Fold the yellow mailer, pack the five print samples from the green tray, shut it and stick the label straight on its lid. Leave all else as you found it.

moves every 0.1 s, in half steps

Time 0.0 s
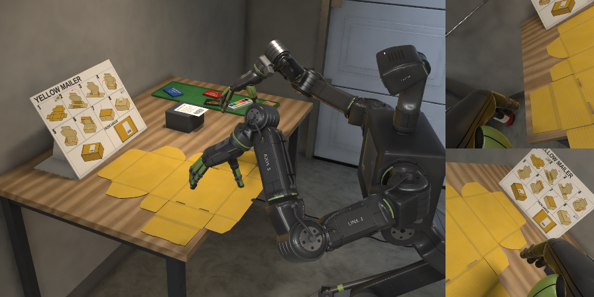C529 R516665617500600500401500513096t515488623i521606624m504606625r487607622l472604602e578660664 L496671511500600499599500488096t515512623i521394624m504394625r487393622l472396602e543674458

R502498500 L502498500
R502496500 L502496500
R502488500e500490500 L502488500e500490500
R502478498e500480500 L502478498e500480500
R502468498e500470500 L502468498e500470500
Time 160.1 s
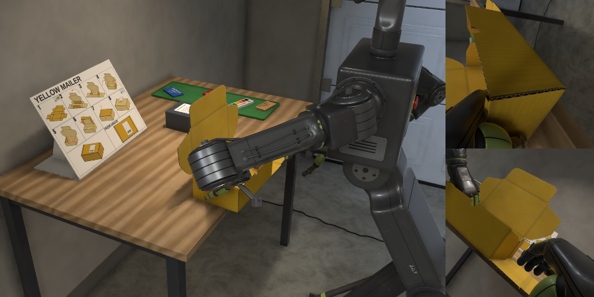C529 R565711606429571503429429504073t515503625i521591625m504590626r487591622l473593608e672650622 L490710551435574517461487409004t513452623i521434624m504433624r487433622l472432609e494628461

R530526580502520508500
R524524567502518506500
R514516543502512504500
R505506520
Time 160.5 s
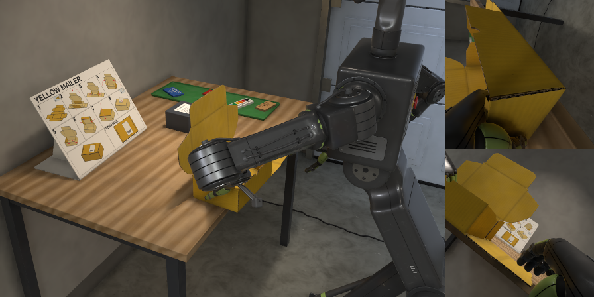C529 R569715619427567511434426510073t515503625i521591625m504590626r487591622l473593608e672648624 L490710551435574517461487409004t513452623i521434624m504433624r487433622l472432609e494628461

R500502506500502500500
hold
hold
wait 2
L498516498498498502500
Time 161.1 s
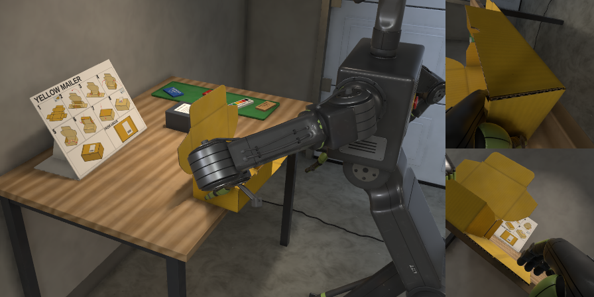C529 R570715619427567512434426511073t515503625i521591625m504590626r487591622l473593608e672648624 L490710551435574517461487409004t513452623i521434624m504433624r487433622l472432609e494628461

L498518498496498502500
L498520498494498502500
L498522500492500504500
L498524500492500504500
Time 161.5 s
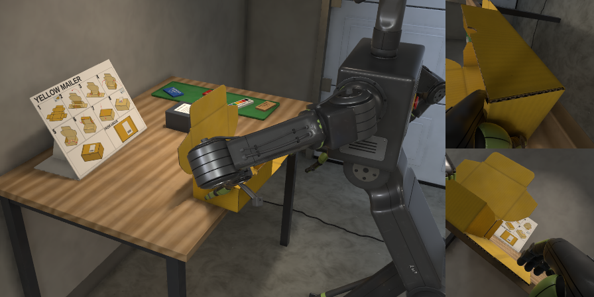C529 R570715619427567512434426511073t515503625i521591625m504590626r487591622l473593608e672648624 L490710551433573515461484409004t512453623i521434624m504433623r487434621l472432609e493627463

L498524500490498503500
L500524500490498503500
L500522500492498502500
hold
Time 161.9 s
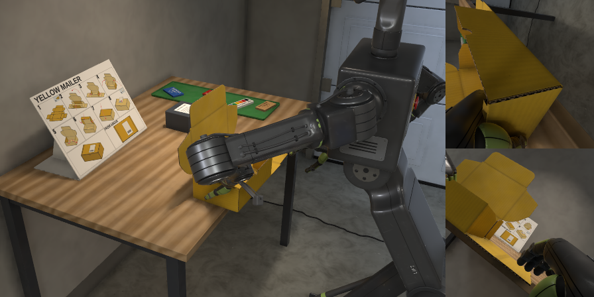C529 R570715619427567512434426511073t515503625i521591625m504590626r487591622l473593608e672648624 L490710551432572513461480410004t512452623i521433624m504434623r487434621l472432609e492626465

hold
R500526500500502502500
R504552498500506504500
R498562500502506504500
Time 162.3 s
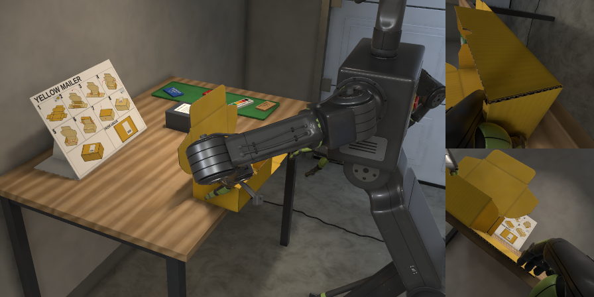C529 R570721619426566513435425512073t515503625i521591625m504590626r487591622l473593608e671653621 L490710551432572513461480410004t512452623i521433624m504434623r487434621l472432609e492627465

R490560503502506504500
R475546513
R465526520498500498500
R471498521498494494500
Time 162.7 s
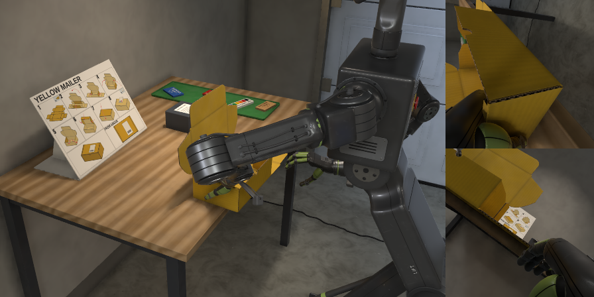C529 R566731621425564515437423513073t515503625i521591625m504590626r487591622l473593608e665662618 L490710551432572513461480410004t512452623i521433624m504434623r487434621l472432609e492627465

R483470519498486492500
R491450518501480490500
R491442516501474488500
R487444515503470490500m500501499 L498524498
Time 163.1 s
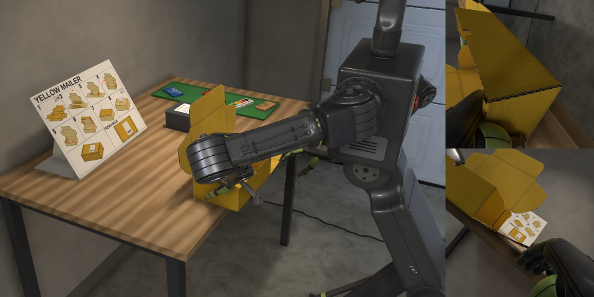C529 R564722624428570505430428503072t515503625i521591625m504590626r487591622l473593608e665652630 L490710551432572513462479410004t512453623i521433624m504434623r487435621l472432609e492627465

R479448515504468492500
R473452515506466492500m500502499 Lr501502500
R471454511508466492500m500503500
R468454506510466495500
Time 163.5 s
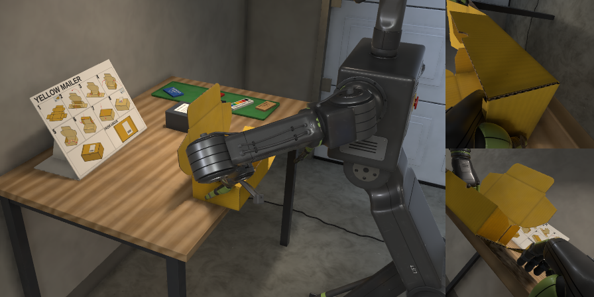C529 R559711626433574491428433482072t515503625i521591625m504590625r487591622l473593608e657637645 L490710551432572512462479410004t513453623i521433624m504434623r488435621l472432609e492627466

R464452502510468495500 Lr500499500
R460452496512468493500
R458450492514468495500m500502500
R455452488516468497500 Lt507468481r500501499
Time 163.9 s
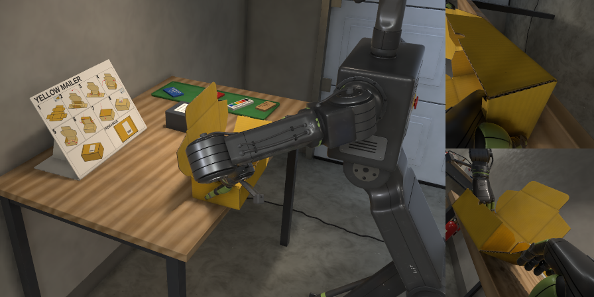C529 R552700626439577483433438458073t515503625i521591625m504591625r487591622l473593608e649627654 L490710552432572511463479410004t513452623i520433624m504434623r488435621l472432609e492627466

R453454484516470497500m499501500
R451458477518472499500 Lr500503499
R449462473518474501500
R450466469520474503500
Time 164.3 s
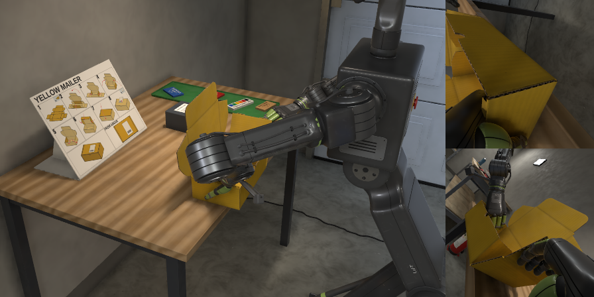C529 R542691621444580481444446437073t515503625i521591625m503591625r487591622l473593608e643627656 L490710552432572511463479410004t513453623i520433624m504434623r488436621l472432609e492627466

R450472467522476505500
R450478465524480507500
R454482464526480509500m501500500
R456486464525482513500i500502500m501499500
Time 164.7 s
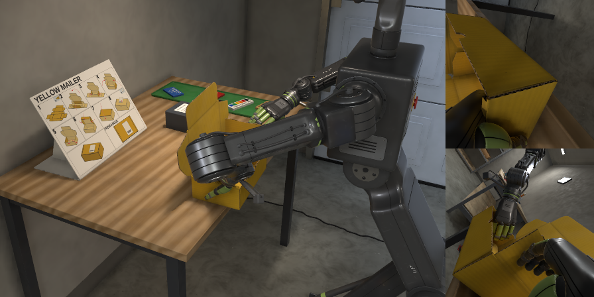C529 R532687614442581486459457420073t515503625i521589626m504592625r487591622l473593608e635630658 L490710552432572511463479410004t513453623i520433624m504434623r488436621l472432609e492627466

R458492464527484513500
R460504460529490512500i500505500m500499500
R462514458529496512500i500508499
R476518469522500507500i501508499
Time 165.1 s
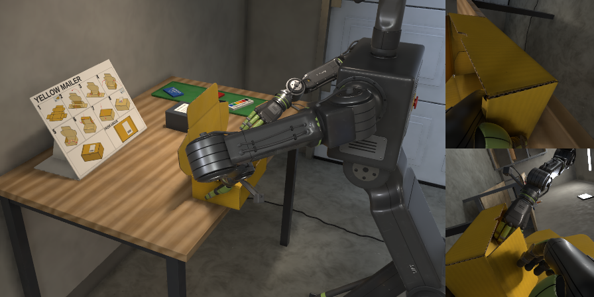C529 R524687607436576499469472409072t515503625i520589626m504591625r487591622l473593608e624631660 L490710552432572511463478410004t513453623i520433624m504434623r488436621l472432609e492627466

R487518481514504501500
R493518484510504501500
R493518484508504500500
R493518490510506501500e503542486
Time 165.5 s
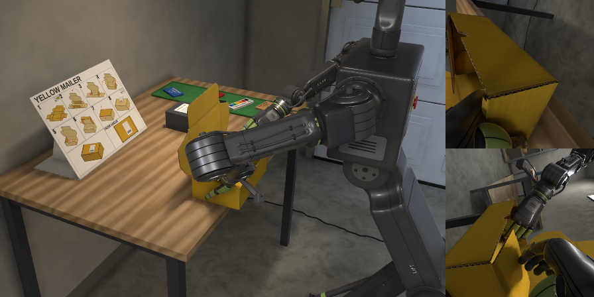C529 R522691603435575507467479408074t515503625i521593625m504591625r487591622l473593608e619634660 L490710552432572510463478410004t513453623i520433624m504434623r488436621l472432609e492627467

R490524491514510497500i501500500e503554480
R492532492516514493500
R494526496510512495500i501498501
Ri500498501
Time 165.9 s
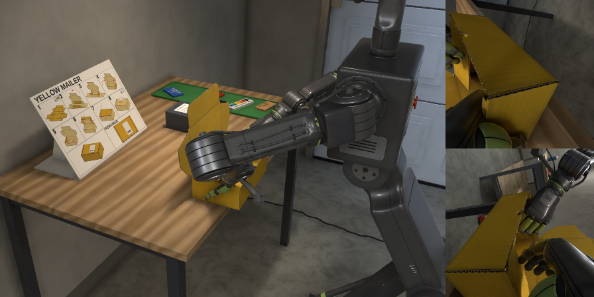C529 R521696602438576519459489410075t515503625i521594625m504591625r487591622l473593608e620645656 L490710552432572510463478410004t513453623i520433624m504434623r488436621l472432609e492626467

R496502502502502500500i500497501
hold
Ri500497500
Ri500497500
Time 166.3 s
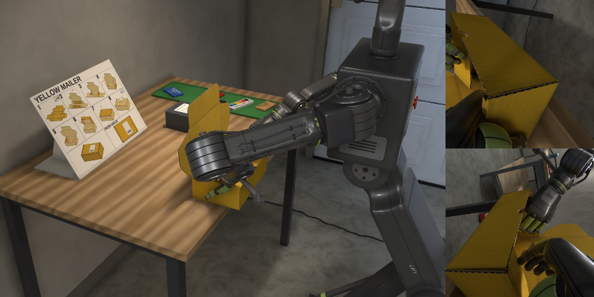C529 R521697603438576520458489410074t515503625i521592626m504591625r487591622l473593608e620645655 L490710552432572510463478410004t513453623i520433624m504434623r488436621l472432609e492626467

hold
R496502500502500500500t500504500i500495500m500495500r500495500l500491501
R492508504504498498500
R488514507506496496500t500504500i500495500m500495500r500495500l500492501e492508498
R487514509506496496500t500504500i500494500m500495500r500495500l500494500e492510496
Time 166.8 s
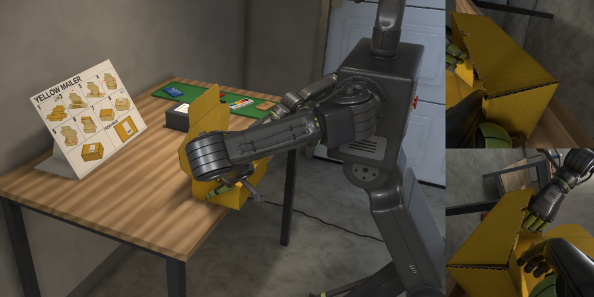C529 R520698603439576520459491409066t515506625i521589625m504586625r487587622l473584609e619646655 L490710552432572510463478410004t513453623i520433624m504434623r488436621l472432609e492626467

R487516509506498496500t500504500m500495500r500495500l500494500
R485514509506498498500t500504500i500499500m500495500r500495500l500495500
R488514507506500498500t500504500m500495500r500495500l500494500
R492512506508502498500t500504500m500495500r500495500l500494500
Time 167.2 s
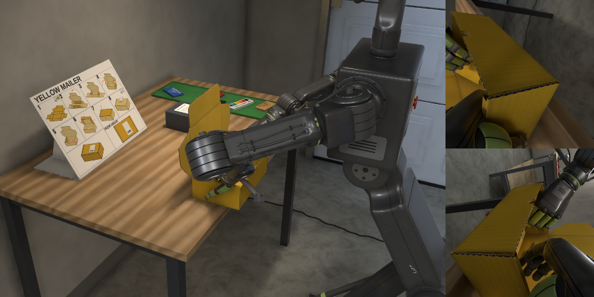C529 R518701605439576522460496408059t515511625i521589625m504580625r487580622l473577609e617647654 L490710552432572510464478410004t513453623i521433624m504434623r488436621l472432609e492626467

R496510502508504498500t500504500m500495500r500495500l500495500
R496508502508506498500t500504500m499500500r500495500l500495500
R496506502508508498500t500504500m500501500r500495500l500495500
R496506502508506498500t500504500r500495500l500495500
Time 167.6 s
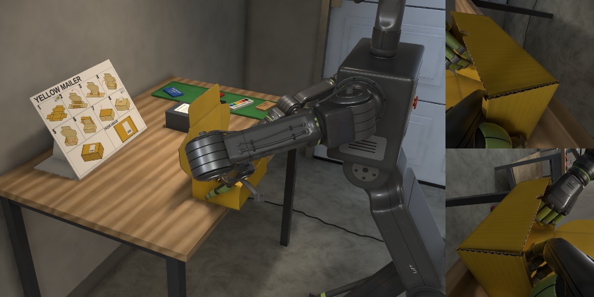C529 R517703606441575529457501410053t515516625i521589625m504579625r487574622l473570609e617651653 L490710552432572510464478410004t513453623i521433624m504434623r488436621l472432609e492626467

R494508502508504498500t500504500r500495500l500495500e503520488
R494508504508502498500t500504500r500495500l500496500e501520488
R494506504508500496500t500505500r500494500l500495500e494512492
R492506502508498496500t500504500r500494500l500496500
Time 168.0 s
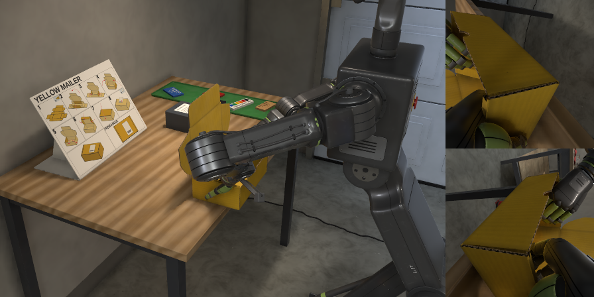C529 R517704607443575534456507411049t515521625i521589625m504580625r487568622l473564609e617654651 L490710552432572510464478410004t513453623i521433624m504434623r488436621l472432609e492626467

R490508501510496497500t500505500r500494500l500496500
R492508504510496495500t500505500r500500499l500496500
R494506504l500496500
R496504504502500498500t500505500l500496500
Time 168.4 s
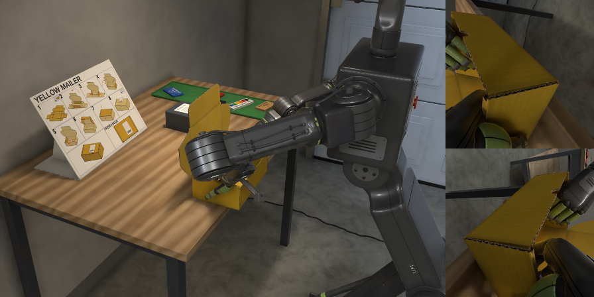C529 R516705608444574537458513410043t515526625i521588625m504579625r487566621l473559609e614654650 L490710552432572510464478410004t513453623i521433624m504434623r488436621l472432609e492626467

R498504504502500498500t500505500l500496500
Rr500501501l500496500
R500502502t499504500l500496500
R500504504502500498500t499504500
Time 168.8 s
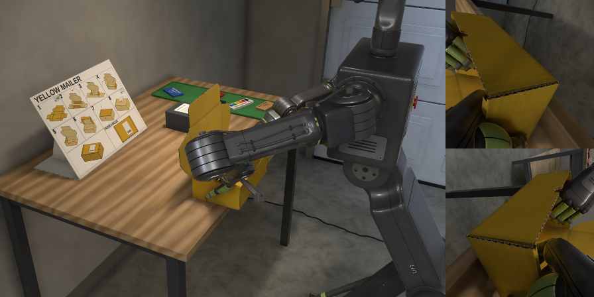C529 R516706609444574538458514410038t515531625i521588625m504580625r487568622l473554609e614654650 L490710552432572510464478410004t513453623i521433624m504434623r488436621l472432609e492626467

R500504504504500498500t500504500
R500504504504500498500t500505500l499500500
R500506504504500496500t500505500
R498506504504502496500t500503499i500497501m500499500r501509500l499507501
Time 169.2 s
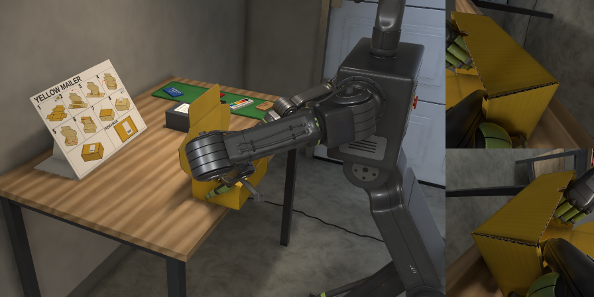C529 R516706609444573539459517410034t515535625i521588625m504580625r487568622l472554609e614654650 L490710552432572510464478410004t513453623i521433624m504434623r488436621l472432609e492626467

R498506504504502498500t502516493i500489500m500495499l501525500
R500506504504500498500t504527486i500482499m500491498r501506499l502523500
R500504502504500498500t504529485i499481498m500489498r500503499l502517499
R498500498502500498500t504525487m500490498
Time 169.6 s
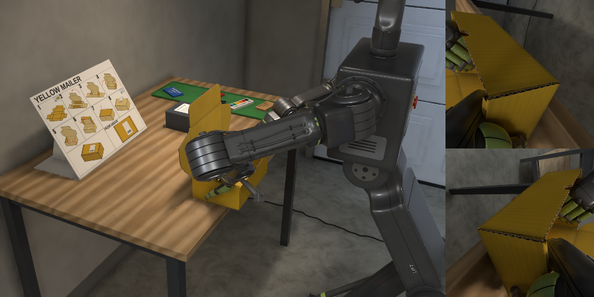C529 R517707610446573542459520411023t515543622i521583625m504577625r488577621l473578610e614655650 L490710552432572510463478410004t513453623i521433624m504434623r488436621l472432609e492626467

Rt504526487i500482498r500499500l500501500
Rt504527486i500482497m501489497r500495500
R496500496t504527486m501490497
Rt504526486i499485497m500491498r500495499
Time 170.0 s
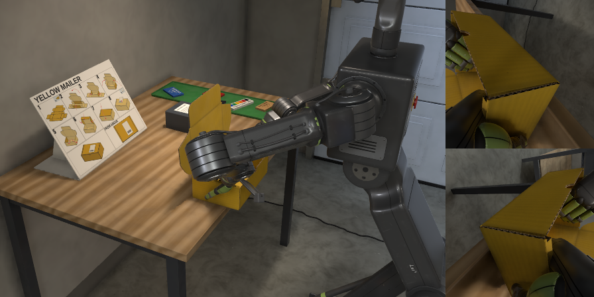C529 R517707611446573543459521411011t515547621i521575625m504571623r488574621l473579610e614654650 L490710552432572510463478410004t513453623i521433624m504434623r488436621l472432609e492626467

Rt504525487m500492499r500496499l500501500
Rt504525487r500496500
Ri500490498m500493498r500497500
Rt504526486i500491498m500493498r500497500
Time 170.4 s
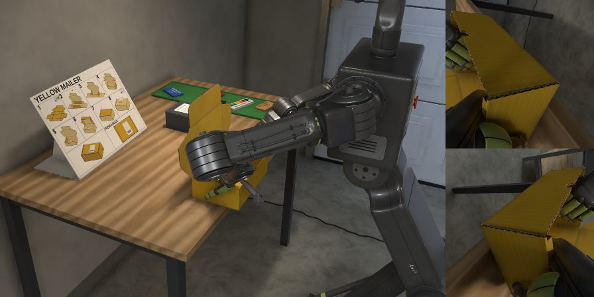C529 R517707612447573543458522412006t515548621i520570624m504568624r488569621l473579610e613654650 L490710552432572510463478410004t513453623i521433624m504434623r488436621l472432609e492626467

Rt504526486i500491498m500493498r500497500
hold
R495504490r500502501
R495510490t504526485r500504501
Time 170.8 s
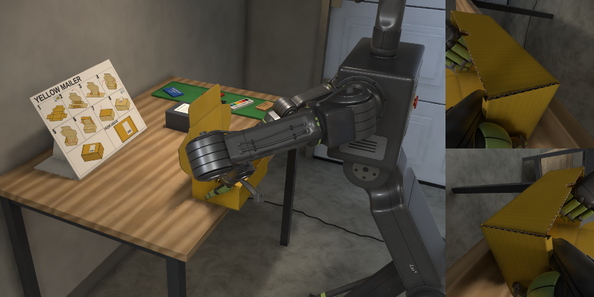C529 R517707611447573543458522412004t515549622i520569624m504567624r488568621l473580610e614655650 L490710552432572510463478410004t513453623i521433624m504434623r488436621l472432609e492626466

R495518490
R495524490r500501500
R494526492t505529483i500490498m500495498r500498499
R494528492i500491498r500497499
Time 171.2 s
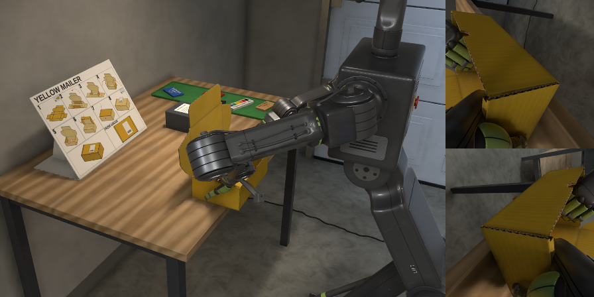C529 R517708611447573543458521412004t514547622i520567624m504566623r488569621l473580610e614655650 L490710552431572510463478410004t513453623i521433624m504434623r488436621l472432609e492626467

R494530492 L498526492
R496532494
Rr500501500
R496532494
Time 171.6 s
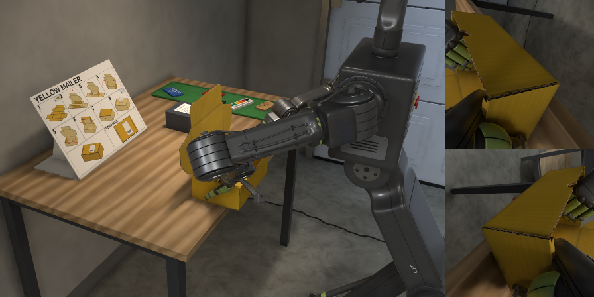C529 R517708611447573543458521412004t514547623i520567624m504565623r488568621l473580610e613655649 L490710552432572510463478410004t513453623i521433624m504434623r488436621l472432609e492626467

hold
Rr500499500
hold
Rt506531482
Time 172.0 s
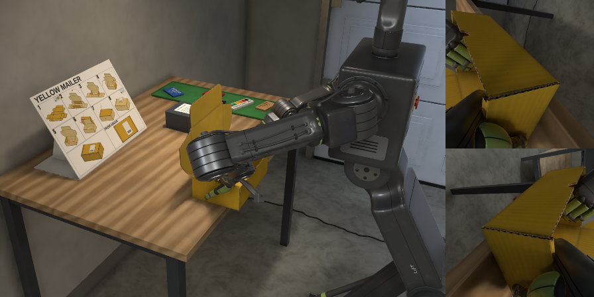C529 R517709611447573542458521412004t514547623i520567624m504565623r488567621l473580610e613656649 L490710552432572510463478410004t513453623i521433624m504434623r488436621l472432609e492626467

Rr500501500
Rr500502501 L498526492
R496526494t505527485i500495499m500498500l500501500 L498522492t506471484i500510498m500506499r500501500
R498516494500498498500t505525487i500496499 L500512492498502498500t506474486i500509498m500505499
R500506492t505523488i501497499m500499500 L502504492t506476487i500508498m500504499
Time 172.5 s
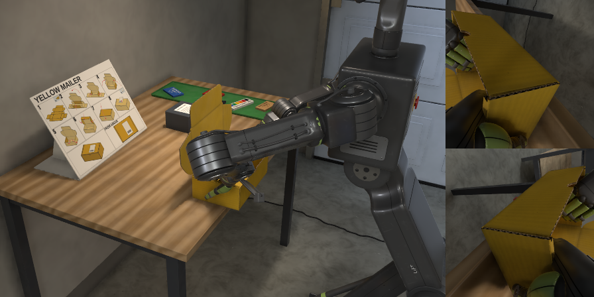C529 R517709611448574542458521412005t513547622i520567624m504566623r488569622l473580610e613655650 L490710552432573510463478410004t513452623i520432624m504434624r488435621l472432609e492626467

R500496492498498500500t505521490i501498500l500501500 L502496492500500498500t505478489i500508498
R500494492498498500500t504520491 L502492494500500498500i500507498r500501500
R502494494t503517491i500496499l500501500 Lt504480490
Rt502518492i500493498m501494499r500497499l500501500
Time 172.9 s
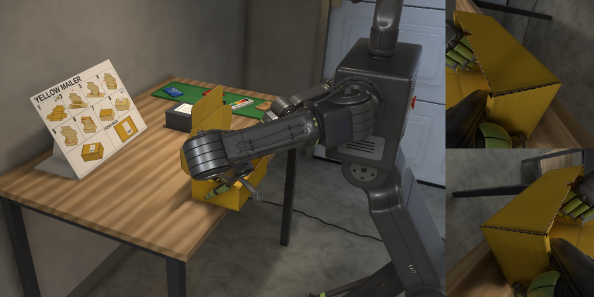C529 R517708611449575542458521411005t515549622i521570625m504568624r488569622l472581610e613655650 L489709550433574509463478410005t514452623i520432624m504433624r488435621l472432609e492625466

Rt502517493 Lt503481491i500507499m500504499
Rl500501500
Ri500494499r500498500l500501500 B503498499
Rr500499500l500501500 B513493498
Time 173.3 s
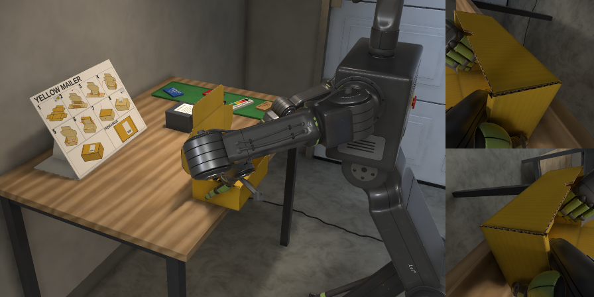C529 R517708611449575542458521411005t515549623i521570624m505568625r488566621l472582610e614655650 L490709551433573509463478410005t514453623i521432625m504433624r488435621l472432609e491625466

B526486497
R494502504r500501500l500501500 B538481496
L495502512 B544478495
Lt502482491i500506498 B545477495
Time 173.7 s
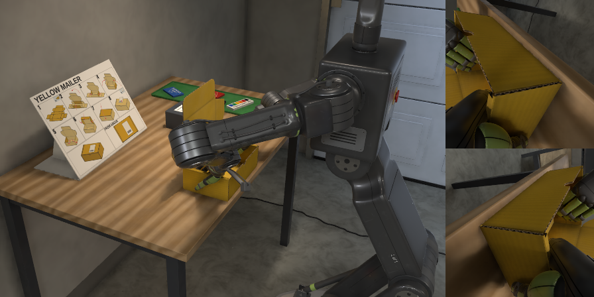C529 R508708625449575542457521412005t515549623i521570624m505568625r488567621l472584610e605655663 L479709565433574510462478410005t514453623i521432625m504433624r488435621l472432609e480625481

Rt501516492r500499500l500501500 B541479496
B531484497
Li500506499 B518490498
Rr500501500l501501500
